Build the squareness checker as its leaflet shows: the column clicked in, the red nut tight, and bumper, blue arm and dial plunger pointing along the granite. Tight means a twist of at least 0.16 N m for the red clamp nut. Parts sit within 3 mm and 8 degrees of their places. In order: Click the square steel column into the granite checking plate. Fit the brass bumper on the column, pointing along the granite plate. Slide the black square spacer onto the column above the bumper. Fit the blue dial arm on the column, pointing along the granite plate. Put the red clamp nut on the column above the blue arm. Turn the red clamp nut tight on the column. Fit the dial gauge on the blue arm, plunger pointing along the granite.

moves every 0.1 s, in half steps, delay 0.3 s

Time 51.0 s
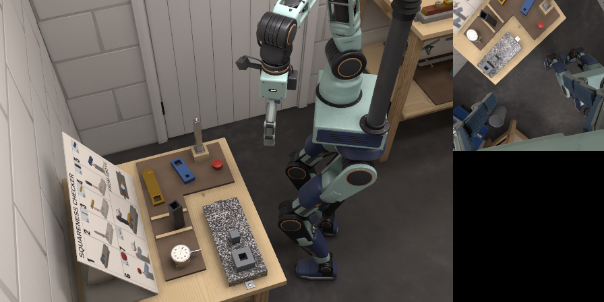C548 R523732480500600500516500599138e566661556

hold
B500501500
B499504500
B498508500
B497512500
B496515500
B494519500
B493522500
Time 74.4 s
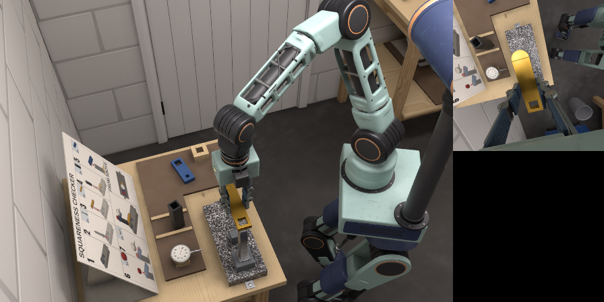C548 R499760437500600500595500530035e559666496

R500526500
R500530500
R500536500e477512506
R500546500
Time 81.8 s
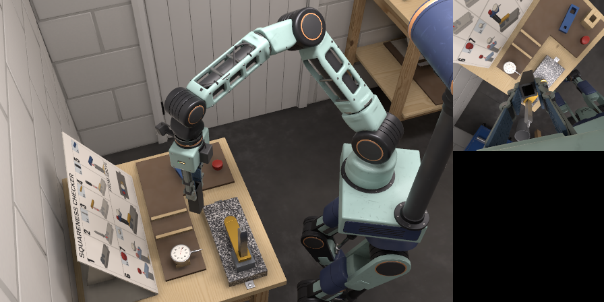C548 R476752444499600500524500597029e541679506

R575462445501458499500e514488486
R572476448501464499500e509490486
R553496462500476497500
R531512478499486499500
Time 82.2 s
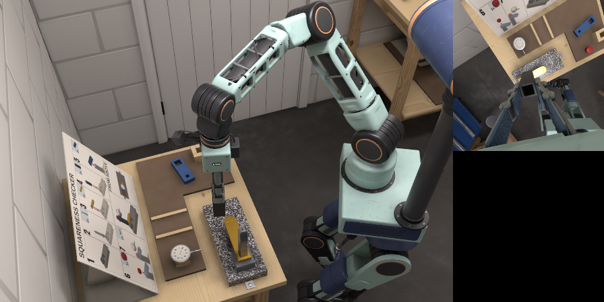C548 R490742434499600499489501599029e544676505

R513514490499494499500
hold
hold
hold
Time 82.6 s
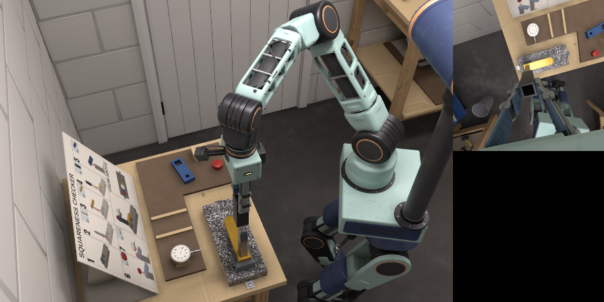C548 R502741426499600500469500595029e545675503

R500510503499500501500
R501520504
R501526501497500500500
R500528500
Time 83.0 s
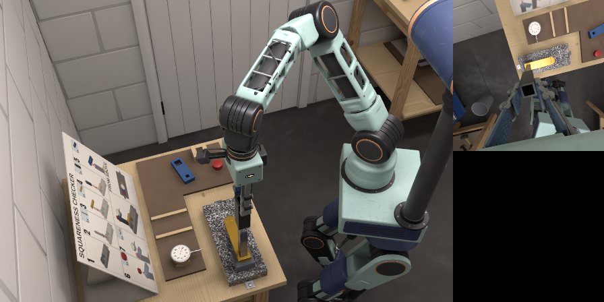C548 R503741426500600500469500595029e545675503

R499530501
R499532501e490508504
R500540500e487510504
R500550500e486510503
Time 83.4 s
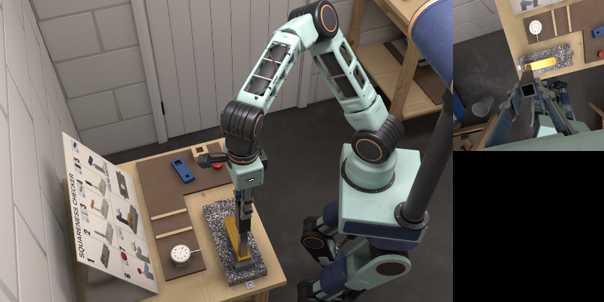C548 R503746426500600498469502595029e545676505

R501562499e484512501
R500568500e482512501
R500568500e480514500
R500566500e479516498
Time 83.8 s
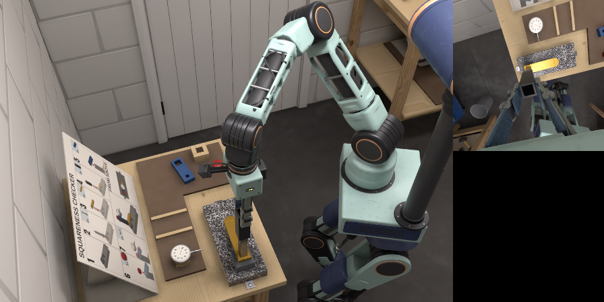C548 R503757426500600498469501595029e541678505

R500554500e484512499
R500534500e490508499
R501522501e493506499
R501516501e494504500
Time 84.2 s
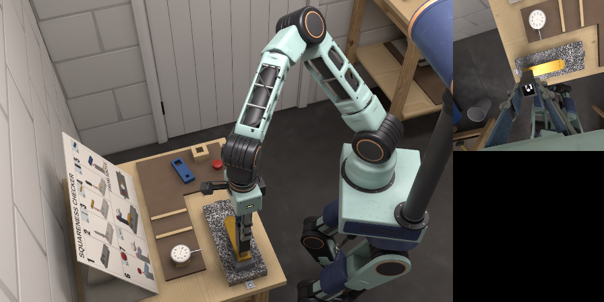C548 R503773426500600498469502595029e537681505

hold
R500502500
hold
hold
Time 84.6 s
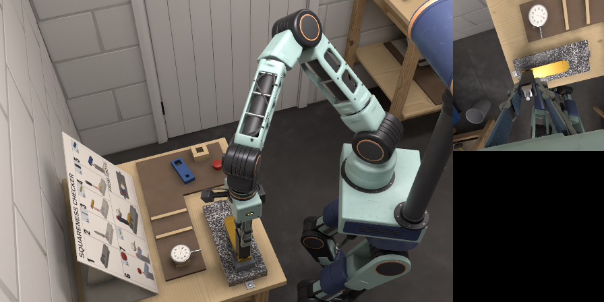C548 R503777426500600498469502595029e536682505

R500500500
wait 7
R500500500500500500516
hold
hold
hold
hold
hold
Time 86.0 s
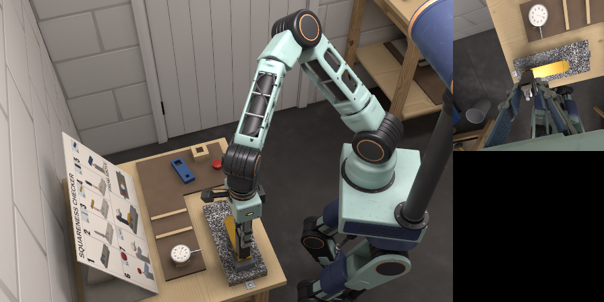C548 R503777426500600498469502595044e536682505

R500478500
R500454500
R501438499
R500436503e518488504
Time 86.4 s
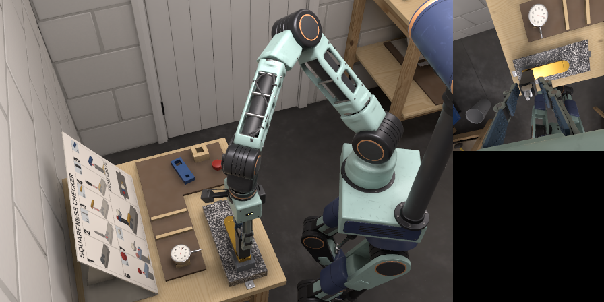C548 R503777426500600498469502595046e536682505

R491438517500492500500e513496516
R479448538500484500503e510504527
R466470562501474499500e501516544
R454496579501466499504e493530555
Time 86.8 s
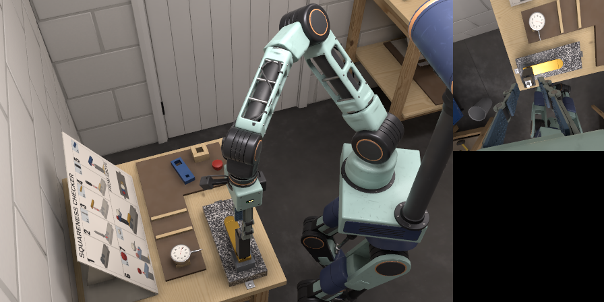C548 R502763427499600498468502595046e540679506

R449512587501458501500e490540564
R449522590501454501500
R453526586503450500500
R453532586503446500503
